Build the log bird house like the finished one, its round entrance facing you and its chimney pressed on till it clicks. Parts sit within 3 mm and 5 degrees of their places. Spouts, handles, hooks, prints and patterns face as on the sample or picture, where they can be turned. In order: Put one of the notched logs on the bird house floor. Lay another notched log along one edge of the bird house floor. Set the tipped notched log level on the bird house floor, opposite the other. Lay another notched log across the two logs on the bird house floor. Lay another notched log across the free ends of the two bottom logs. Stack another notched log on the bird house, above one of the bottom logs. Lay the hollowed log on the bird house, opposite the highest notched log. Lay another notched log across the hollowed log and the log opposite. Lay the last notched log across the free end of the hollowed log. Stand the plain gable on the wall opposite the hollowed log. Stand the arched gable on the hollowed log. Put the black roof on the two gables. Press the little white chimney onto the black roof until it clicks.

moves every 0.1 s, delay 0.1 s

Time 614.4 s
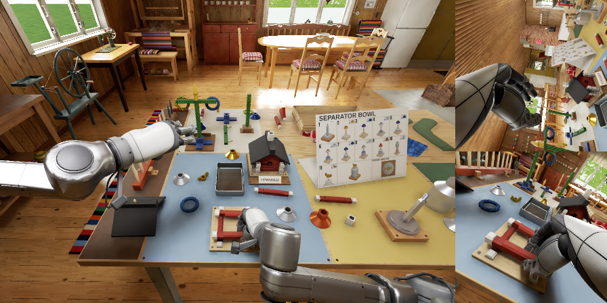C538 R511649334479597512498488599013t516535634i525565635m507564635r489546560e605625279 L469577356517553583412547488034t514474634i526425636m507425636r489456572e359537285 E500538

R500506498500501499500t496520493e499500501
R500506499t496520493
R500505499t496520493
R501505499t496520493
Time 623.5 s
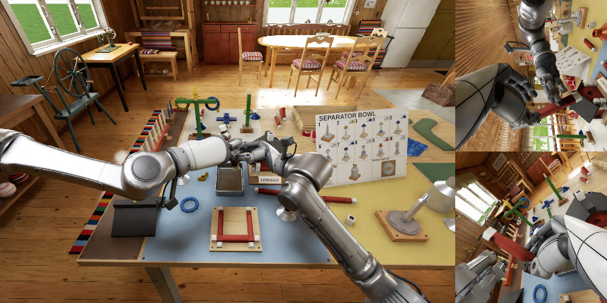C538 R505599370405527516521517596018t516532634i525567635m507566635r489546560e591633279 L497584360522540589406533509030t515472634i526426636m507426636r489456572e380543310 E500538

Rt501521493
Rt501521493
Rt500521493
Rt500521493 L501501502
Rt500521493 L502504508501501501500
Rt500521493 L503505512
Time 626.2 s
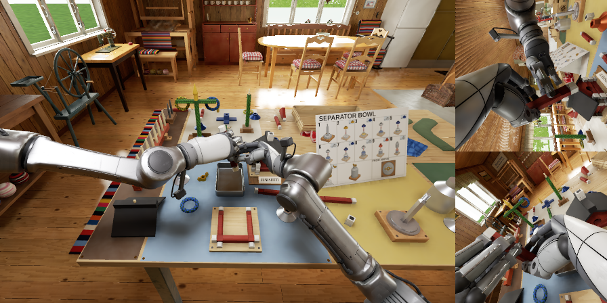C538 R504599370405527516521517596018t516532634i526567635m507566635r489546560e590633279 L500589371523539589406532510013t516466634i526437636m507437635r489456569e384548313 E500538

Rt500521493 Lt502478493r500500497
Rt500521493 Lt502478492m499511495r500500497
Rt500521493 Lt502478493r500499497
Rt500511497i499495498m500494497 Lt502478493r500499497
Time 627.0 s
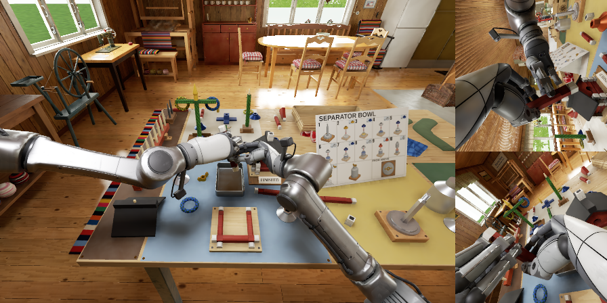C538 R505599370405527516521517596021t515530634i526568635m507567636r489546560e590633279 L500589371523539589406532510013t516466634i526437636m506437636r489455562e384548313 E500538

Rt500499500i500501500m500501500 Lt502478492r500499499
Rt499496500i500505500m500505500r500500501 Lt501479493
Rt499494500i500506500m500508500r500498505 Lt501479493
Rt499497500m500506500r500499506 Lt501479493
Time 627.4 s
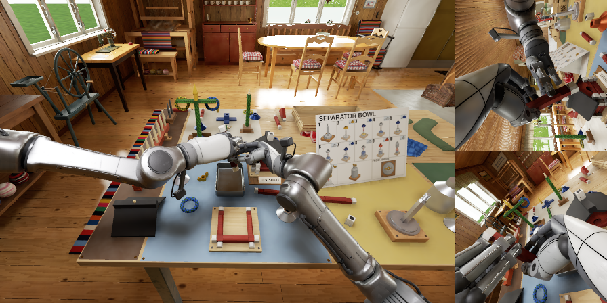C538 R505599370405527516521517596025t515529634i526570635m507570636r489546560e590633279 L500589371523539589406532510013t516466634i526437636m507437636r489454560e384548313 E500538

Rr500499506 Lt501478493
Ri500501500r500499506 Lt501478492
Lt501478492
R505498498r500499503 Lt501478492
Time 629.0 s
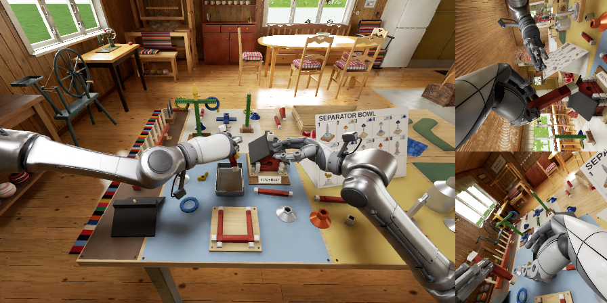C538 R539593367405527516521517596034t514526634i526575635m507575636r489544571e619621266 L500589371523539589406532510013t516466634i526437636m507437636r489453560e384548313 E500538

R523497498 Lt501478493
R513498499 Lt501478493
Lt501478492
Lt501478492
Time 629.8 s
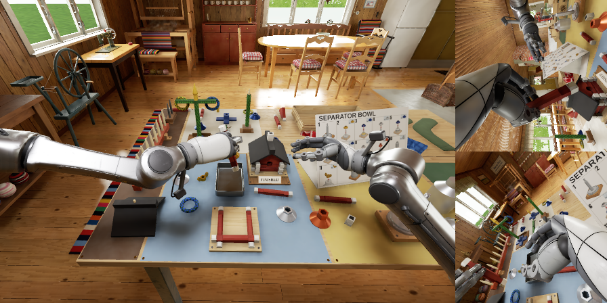C538 R551593366405527516521517596034t514526634i526575635m507575636r489544571e627616261 L500589371523539589406532509013t516466634i526437636m507437636r489453560e384548313 E500538

L501508497493493501500t501478492
L502510496491490501500t501478492
L503512496489488501500t501478492
L502514496488487501500t500478493e521489512
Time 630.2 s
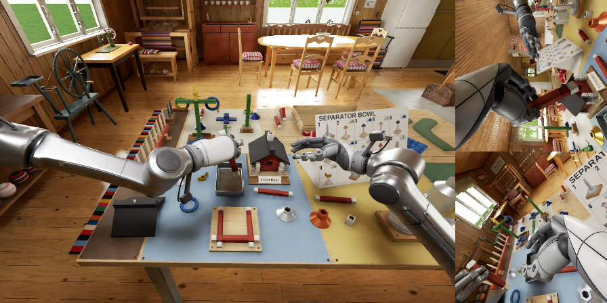C538 R551593366405527516521517596034t514526634i526575635m507575636r489544571e627616261 L500594370512550586405532494013t516466634i526437636m507437636r489453560e388545316 E500538

L502515495488487501500t500478493e522490512
L502514495487487501500t500478493e521493511
L501514496487487500500t500478492m499510496e520495510
L501514496488487499500t500478492e520498509
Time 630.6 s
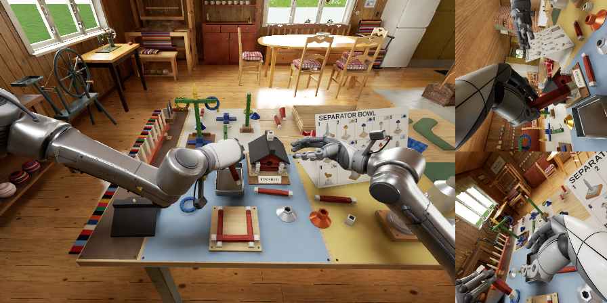C538 R551592366405527516521517596034t514526634i526575635m507575636r489544571e627616261 L500601368495566575408527470013t516466634i526437636m507437636r489453560e397541321 E500538

L501514497488487498500t500478492e518501508
L501515497488487497500t500478492e516504507
L501514496489487496500t500478492e515504507
R499499499 L501514496489487496500t500478492e513507506
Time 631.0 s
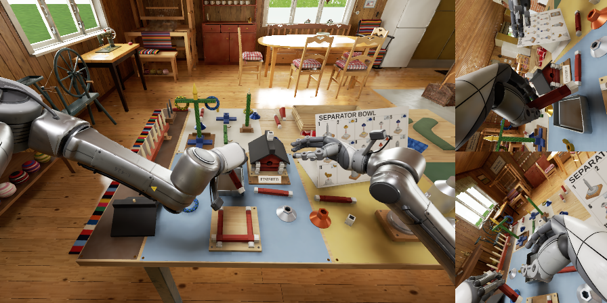C538 R551592366405527516521517596034t514526634i526575635m507575636r489544571e627616261 L501608366484579560417523448013t516465634i526437636m507437636r489453560e404541324 E500538

L500514497489487496500t500479492e511508505
L500515497489487495500t500479492e510510504
L500514497489487494500t500478492e508511503
L499515497490487493500t500478492e503513503
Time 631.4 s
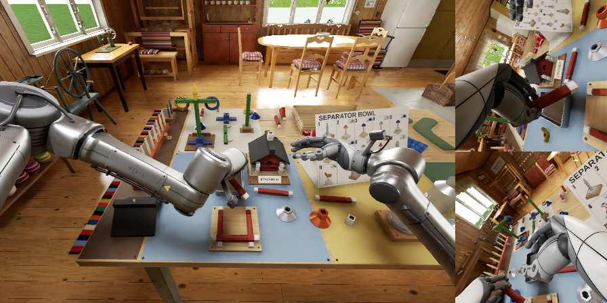C538 R551592366405527516521517596034t514526634i526575635m507575636r489544571e627616261 L501616365480589541431517430013t516465634i526437636m507437636r489453560e409544326 E500538

L499515497491488492500t500478493e501513502
L499515497491488492500t500479493
L499516497491487492500t500479493
L499514498492487491500t500478492
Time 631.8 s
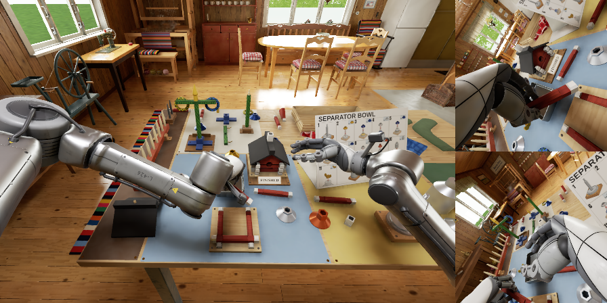C538 R551593366405527516521517596034t514526634i526575635m507575636r489544571e627616260 L501624363485596524448513416013t516466634i526437636m507437636r489453560e410551327 E500538

L499516497492487491500t500478492
L498516496493487490500t500478492
L498515496494488489500t500478492
L497516496495488489500t500478493
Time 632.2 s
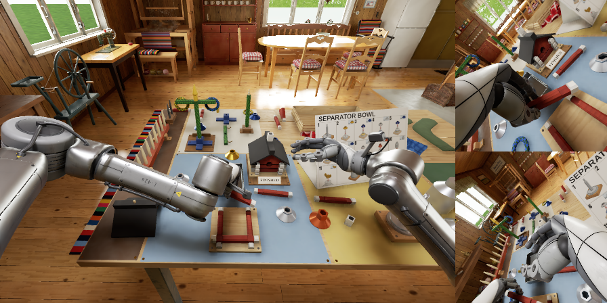C538 R551593366405527516521517596034t514526634i526575635m507575636r489544571e627616260 L501632361496599510468508406013t516465634i526437636m507437636r489453560e409560326 E500538

L498516496495487489500t499479493e493521495
L498516496495487489500t499479492
L498518497496488489500t499478492
L498522496496489490500t499478492
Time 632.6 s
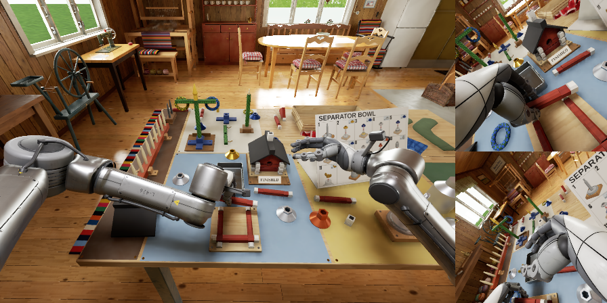C538 R551593366405527516521517596034t514526634i526575635m507575636r489544571e627616261 L501639360511599502487504401013t516466634i526437636m507437636r489453560e406569324 E500538

L498524496497491492500t499479493
L498522498t499479493e500518495
L499515499500499499500t499479493
Lt499478492
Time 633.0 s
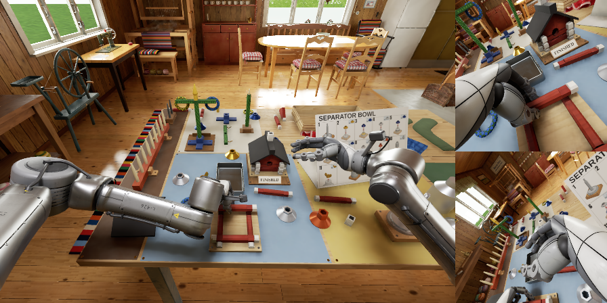C538 R551593366405527516521517596034t514526634i526575635m507575636r489544571e627616261 L501649359520598500498501400013t516466634i526437636m507437636r489453560e404580320 E500538

Lt499478492
L499499499t499478492
Lt499479493
Lt499479493
Lt499479493
L499499499t499479493
L498499499t499478492
Lt499478492
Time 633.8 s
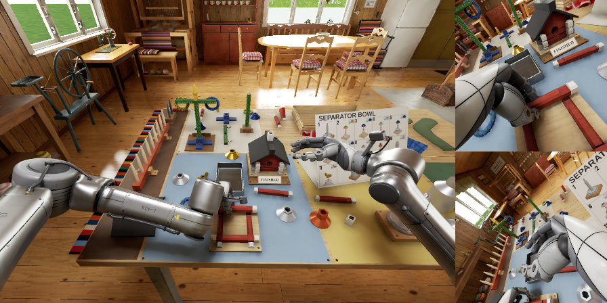C538 R551593366405527516521517596034t514526634i526575635m507575636r489544571e627616261 L501650359520598500498501400013t516466634i526437636m507437636r489453560e404580320 E500538

L499499499t499478492
Lt499479493
Lt498479493
L499502499t498479493
L499506499501500500500t498479493
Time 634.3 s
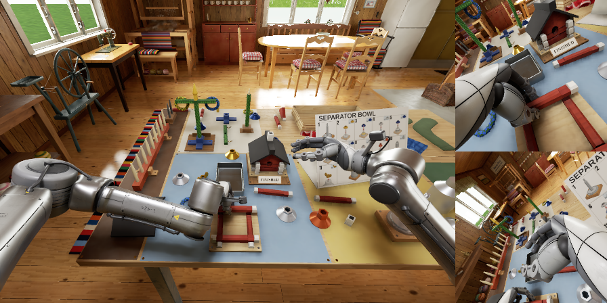C538 R551593366405527516521517596034t514526634i526575635m507575636r489544571e627616261 L501650359520598500498501400013t516466634i526437636m507437636r489453560e404580320 E500538

L499507499t498478492
L499506499t498478492
L499505499t498478492
L499505499t498479493
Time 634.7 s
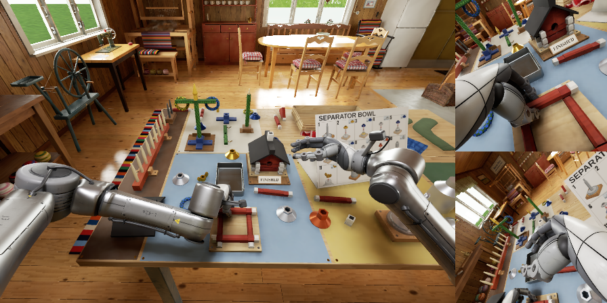C538 R551593366405527516521517596034t514526634i526575635m507575636r489544571e627616261 L501653359520598501498501400013t516466634i526437636m507437636r489453560e404583320 E500538

Lt498479493
Lt498479493
Lt498479493
Lt498479493
Lt498484495i498508497m500508497
Lt499494499i499503499m500503499
Lt500501500i500499500m500499500
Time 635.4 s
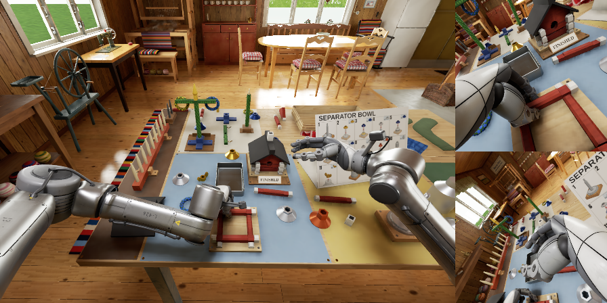C538 R551593366405527516521517596034t514526634i526575635m507575636r489544571e627616261 L501654359520598501498501400013t516466634i526437636m507437636r489453560e404584319 E500538

hold
Li500499500m500499500
Lt500500499i500499500m500499500
Lt500502500i500497500m500497500
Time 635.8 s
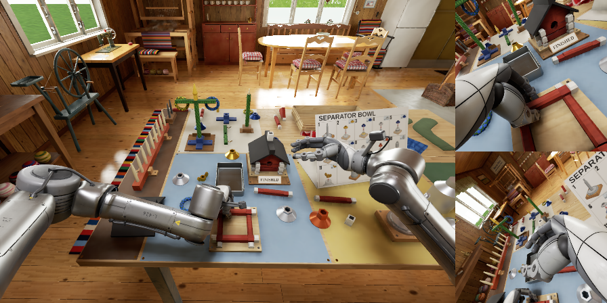C538 R551593366405527516521517596034t514526634i526575635m507575636r489544571e627616261 L501654359520598501498501400017t516468634i526435636m507435636r489453560e404584319 E500538

Lt499506500i500493500m500491500r500501503
Lm500492499r500501505
Lt500502500m500496499r500501506
Lt500499500r500501506
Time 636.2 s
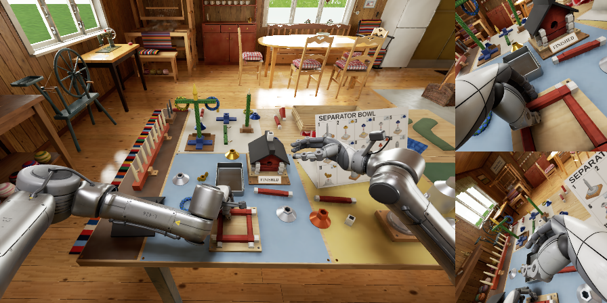C538 R551593366405527516521517596034t514526634i526575635m507575636r489544571e627616261 L501654359520598501498501400029t515473634i526428636m507427635r489455564e404584319 E500538

Lt500498500r500501505
R499499499500500499500t500502500i500498500m500497500 L499498499r500502504
R498502500500500496500t500503500i500499500m500498500 L498488499500499500500r500501503
R498506502500500493500t501510498i499496499m499495498r500500498 L495477500500498500500e496484504
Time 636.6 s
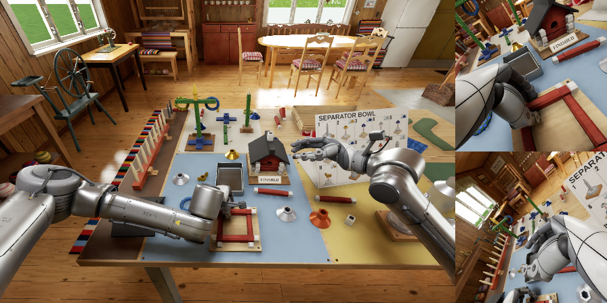C538 R551593366405528516521517596031t515527634i526574635m507574636r489544571e627616261 L501653359520598501498501400028t515471634i526428636m507427635r489456570e404584319 E500538

R497511504501500489500t500502500i500498500m500499500r500499500 L483470500500495501500e490476503
R496514505501500485500t500506499i499497500m500496499r500500499 L470467501499492503500
R496515505501500483500t499497501i500501501m500501501r500500501 L458474502498489503500
R496516506500500483500i500501500 L450482503497487503500
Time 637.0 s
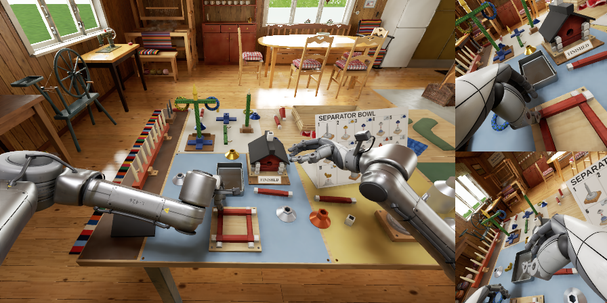C538 R550599368412545516524512596022t516533634i525571635m507571635r489543570e627614264 L492641360518598502507501400027t515471634i526428636m507427635r489456571e399575320 E500538

R495516506500500483500 L447486503497486504500e473482488
R495517506501500483500 L448487504497485504500e476478489
R496517506501500483500 L448487504497485504500
R496517506501499483500 L448487504497485505500
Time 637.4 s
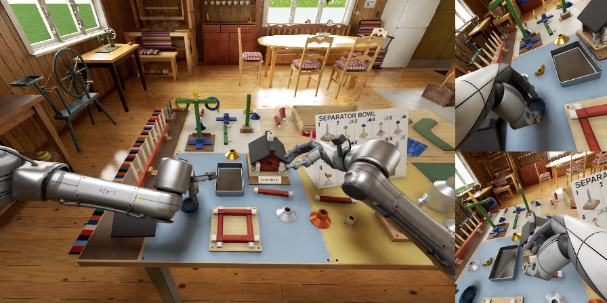C538 R549608371427566516526505596027t515529634i525573635m507572636r489543571e627611270 L469635362513599501529497404027t515471634i526428636m507427635r489456571e387567314 E500538

R495517506501499483500 L448487504497485505500
R495517506501500483500 L447487504498486504500e480482485
R495517506501500483500 L447487503498486504500e480481484
R495517505501500483500 L448486503497485504500e484483486
